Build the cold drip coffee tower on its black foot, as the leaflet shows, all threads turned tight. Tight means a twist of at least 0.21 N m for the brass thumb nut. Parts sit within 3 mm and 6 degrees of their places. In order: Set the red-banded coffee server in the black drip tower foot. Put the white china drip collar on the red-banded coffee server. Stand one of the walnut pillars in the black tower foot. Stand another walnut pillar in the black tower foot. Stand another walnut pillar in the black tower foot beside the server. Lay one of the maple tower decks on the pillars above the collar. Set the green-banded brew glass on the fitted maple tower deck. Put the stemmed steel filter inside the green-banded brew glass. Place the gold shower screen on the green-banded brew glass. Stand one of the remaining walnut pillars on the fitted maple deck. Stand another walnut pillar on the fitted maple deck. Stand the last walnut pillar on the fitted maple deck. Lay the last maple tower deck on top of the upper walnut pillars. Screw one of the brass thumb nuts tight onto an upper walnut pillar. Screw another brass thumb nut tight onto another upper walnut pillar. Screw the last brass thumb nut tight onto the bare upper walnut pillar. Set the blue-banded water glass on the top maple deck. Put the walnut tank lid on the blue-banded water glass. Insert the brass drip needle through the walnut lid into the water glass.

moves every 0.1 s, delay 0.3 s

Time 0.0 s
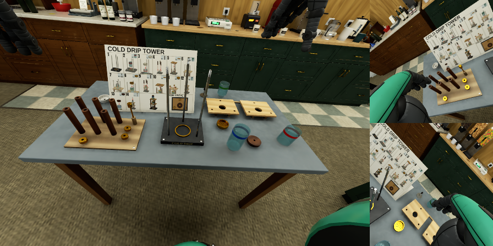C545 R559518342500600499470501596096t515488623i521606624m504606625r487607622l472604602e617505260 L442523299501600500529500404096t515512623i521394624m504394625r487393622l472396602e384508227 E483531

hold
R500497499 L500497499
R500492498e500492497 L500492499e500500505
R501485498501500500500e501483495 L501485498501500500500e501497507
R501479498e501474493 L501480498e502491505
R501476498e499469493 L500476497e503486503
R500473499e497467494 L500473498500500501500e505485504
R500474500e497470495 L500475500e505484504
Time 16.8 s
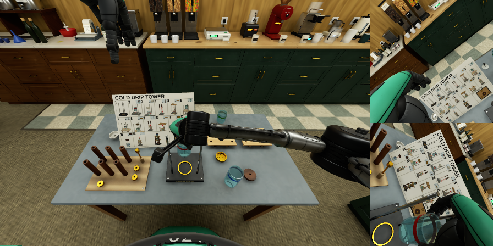C547 R497606324520597515443499582051t515513624i524580626m506579625r489543556l478542551e587566289 L465527336500600500499500400096t515512623i521394624m504394625r487393622l472396602e398527287 E500543

R500542500
R500529499
R500512499
R500502500
hold
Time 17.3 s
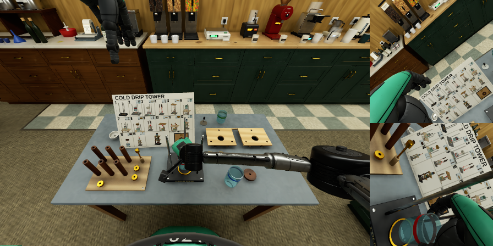C547 R497634324520597515443499582051t515513624i524580626m506579625r489543556l478542551e586576284 L465527336500600500499500400096t515512623i521394624m504394625r487393622l472396602e398527287 E500543

hold
R500500500499500500500
R501502500498500500500
R502503500497500500500
R502504500
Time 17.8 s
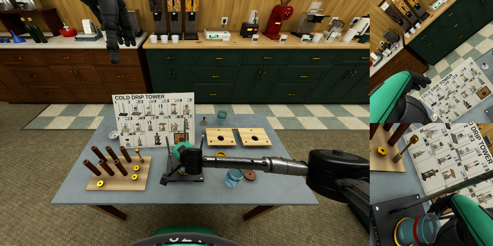C547 R497638324520597515443498582051t515513624i524580626m506579625r489543556l478542551e586578283 L465527336500600500499500400096t515512623i521394624m504394625r487393622l472396602e398527287 E500543

R500505500
R500505499
R500504499
R500502500
hold
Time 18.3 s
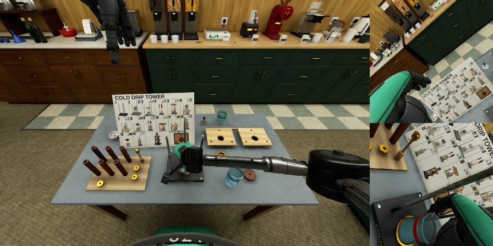C547 R497640324520597512443501582051t515513624i524580626m506579625r489543556l478542551e586578283 L465527336500600500499500400096t515512623i521394624m504394625r487393622l472396602e398527287 E500543

hold
hold
Rt500517498m500492498
R500501499
hold
R500499500
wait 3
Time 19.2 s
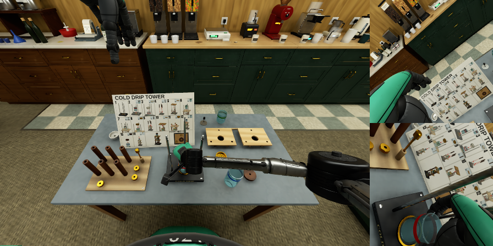C547 R497641324520597512443501582051t514513624i524580626m506579625r489543556l478542551e585578282 L465527336500600500499500400096t515512623i521394624m504394625r487393622l472396602e398527287 E500543

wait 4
Li501500500m501500500r500516501l500505502
Li502500500r500544493l502529507
Li502500500m502500500r502562465l506558491
Lr503548448l507559463
Lr502520457l505533455
Lr501504480l501507468
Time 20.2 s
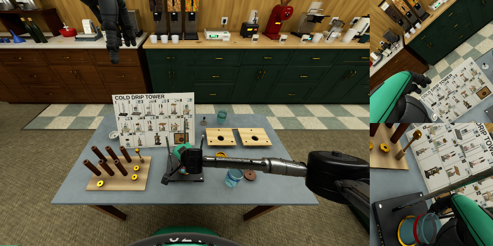C547 R497641324520597512443501582051t514513624i524580626m506579625r489543556l478542551e585578282 L465527336500600500499500400096t515512623i522395624m505394625r487412622l472405606e398527287 E500543

Lr500501496l500499489
Rt501514498i499494499m500493499 L499500500t500499500i501505501m500502500r500500496l500500495
Rt500506500i500497500m500497500 L492507505500500501500t500495501i501508501m500505500e492498493
R500499499t500499500i500501500m500501500 L482517511500500502500i500507501e484502486
R500498499t500499500i500501500 L473526516500500502500t500492501i500504500m500505500e481508483
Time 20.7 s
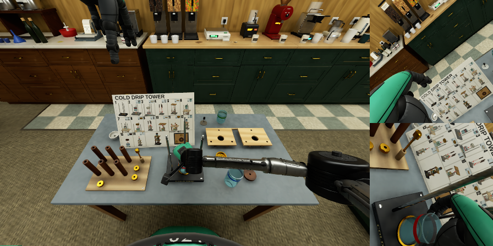C547 R497641324520597512443501582051t514513624i524580626m506579625r489543556l478542551e585578282 L465527336500600500499500400096t515512623i523394624m506394625r490460570l479461563e398527287 E500543

R500497500t500499500i500502500m500502500 L467532519500500503500m500505500
R500488500t500498500i500502500m500502500 L464535521500499504500t500498501m500501500r500500499
R500474500t500496500i500504500m500504500 L463534522500499504500t500492501i500504500m500504500r500500498l501500498
R500460500t500493500i500508500m500508500r500499502l500500503 L463535522500500504500t500499500i500501500m500502500r500500499l501500499
R500450500r500498506l500499504e503481510 L464535522501500504500i500499500
